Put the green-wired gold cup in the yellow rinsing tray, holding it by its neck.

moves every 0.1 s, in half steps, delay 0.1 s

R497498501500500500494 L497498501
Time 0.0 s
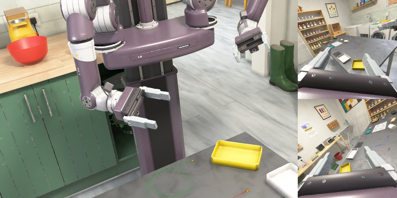C529 R491627456590507457457534416094e440556497 L570621524482507402410540520094e602552585

R506510508498494506500
R517526520495486515484
R528548532492474525500
R535566542489466534488
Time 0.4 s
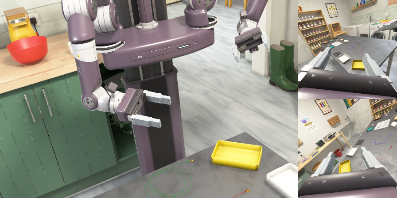C529 R495633460593515465463527411076e442558496 L570621524482507402410540520094e602552585

R536578545488460538500
R534582546489458541489
R530584543489458543500
R527586540487460542488
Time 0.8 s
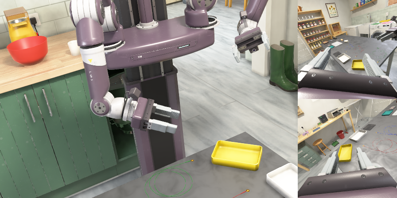C529 R502648468592536488482513403053e446560494 L570621524482507402410540520094e602552585

R522588536487460542500
R518590535489460543500
R514586530489462541500
R507578523489466536500
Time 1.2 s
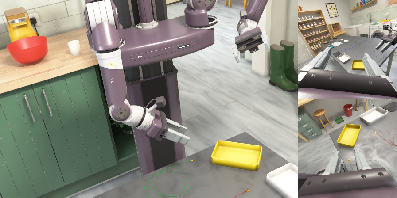C529 R507667475578562509509502400041e456565492 L570621524482507402410540520094e602552585

R505568516491472529500
R504556514494482519500
R501538509496490511500
L497498501
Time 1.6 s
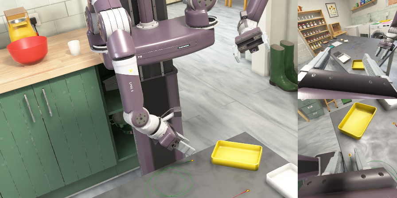C529 R509681479563575518527500404041e464572490 L570621524482507402410540520094e602552585

hold
R497498501
hold
hold
hold
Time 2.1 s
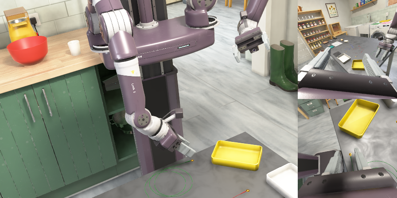C529 R509682479562576518527500404041e465573490 L570621524482507402410540520094e602552585

R497496501
hold
hold
R497498501500500500474
R498502499
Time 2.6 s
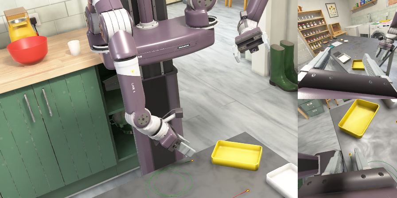C529 R509682479562576518527500404041e465573490 L570621524482507402410540520094e602552585

R498506499
R499508497500498500500
R499510497
R499510497
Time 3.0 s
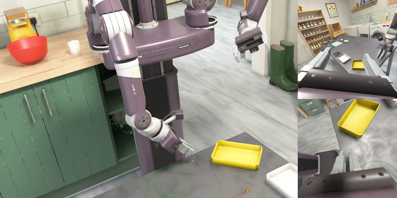C529 R509683478562576518528500404015e465574490 L570621524482507402410540520094e602552585

R499510497500498500500
R499510497
R499508497498498499500
R500510500
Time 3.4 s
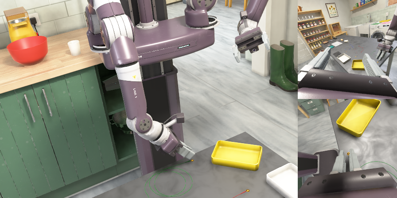C529 R509686477562576519530500405015e466577489 L570621524482507402410540520094e602552585

R500510500
R498510499
R497510501
R497510501
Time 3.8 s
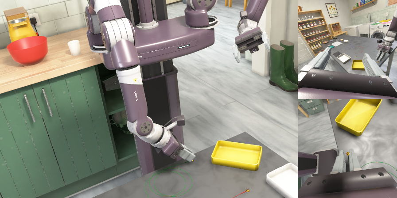C529 R509688477562576519530500405015e466579488 L570621524482507402410540520094e602552585

R497510501
R498510499
R498510499
R497498501
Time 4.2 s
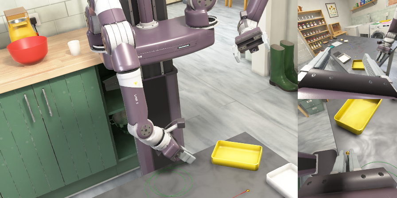C529 R509690477562576519530500405015e466581488 L570621524482507402410540520094e602552585

hold
hold
hold
hold
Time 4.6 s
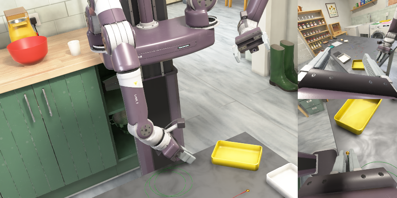C529 R509690477562576519530500405015e466581488 L570621524482507402410540520094e602552585

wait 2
R499500502
R501500503501500498485
hold
R499500502
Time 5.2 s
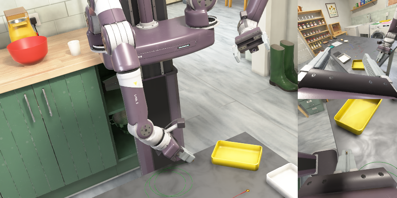C529 R510690477562576519530500404000e466581488 L570621524482507402410540520094e602552585

hold
hold
hold
R500484500
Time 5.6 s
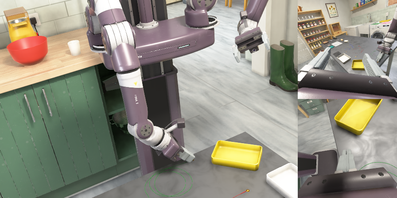C529 R510690477562576519530500405001e466581488 L570621524482507402410540520094e602552585

R504464499500498500500
R528440498500496500500
R553430498503494499500
R578438497503494499500
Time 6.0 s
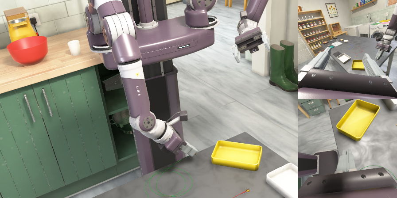C529 R514682477562576520531500405001e467575489 L570621523482507402410540520094e602552585

R592458495501492496500
R598478495501492496500
R598494495501494496500
R592510495501496496500
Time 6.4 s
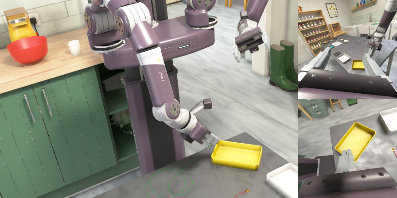C529 R536674476562575525537501407001e481572491 L570621524482507402410540520094e602552585

R577522495501496496500
R553530498499496497500
R534532498499498497500
R515520498
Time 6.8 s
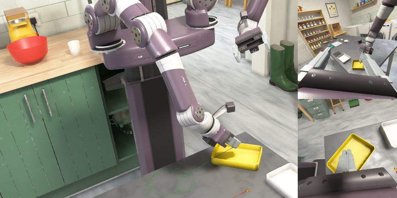C529 R549680476562574527540501408001e488581492 L570621524482507402410540520094e602552585

R503506499499500497500
R497500501
R497500501
hold
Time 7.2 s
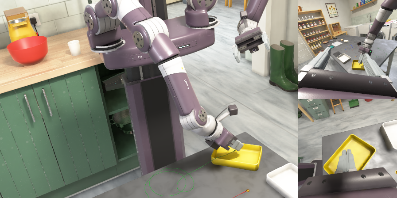C529 R550681475562573527540500408001e489583492 L570621524482507402410540520094e602552585

R498508499
R497518501
R496526501
R498528499
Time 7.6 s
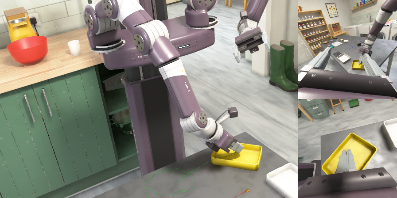C529 R550684475562573527540500408001e489585492 L570621524482507402410540520094e602552585

R498524499
R497516501
hold
hold
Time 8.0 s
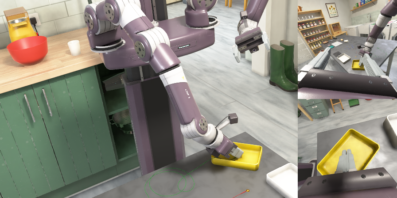C529 R550689475562573527540500408001e489590492 L570621524482507402410540520094e602552585

hold
R497498501501500498519
hold
hold
hold
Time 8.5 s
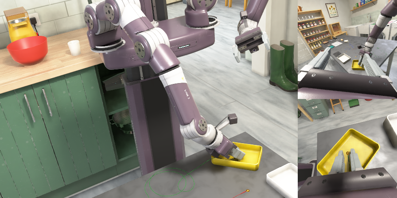C529 R549689475563573527540500408020e488590492 L570621524482507402410540520094e602552585

R497490501
R497476501
R492452499500500500517
R485426495
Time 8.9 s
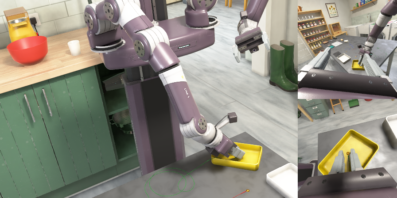C529 R549687475563573527540500408020e488588492 L570621524482507402410540520094e602552585

R475412492500500500540
R466410489500500500540
R462422486502500501527
R466438487
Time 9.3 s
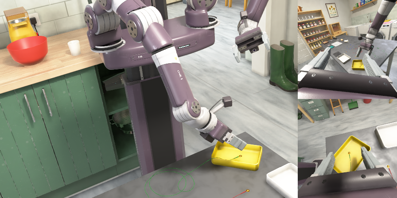C529 R544668473563573526539499408091e483568491 L570621524481507402410540520094e602552585

R477460493
R488482498500498500500
hold
hold
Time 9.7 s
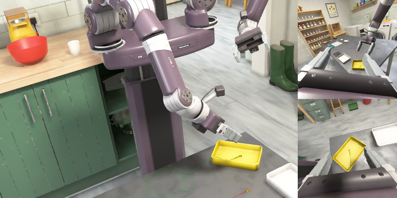C529 R540661471563573527539500408094e481564491 L570621524481507402410540520094e602552585

R497498501
hold
hold
hold
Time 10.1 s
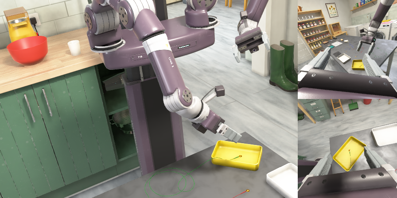C529 R540661471563573527540500408094e481564491 L570621524482507402410540520094e602552585

hold
hold
hold
hold
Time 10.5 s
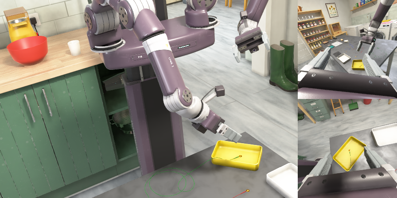C529 R540661471563573527540500408094e481564491 L570621524482507402410540520094e602552585

hold
hold
hold
hold
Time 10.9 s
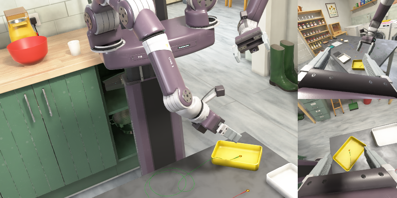C529 R540661471563573527540500408094e481564491 L570621524482507402410540520094e602552585

done
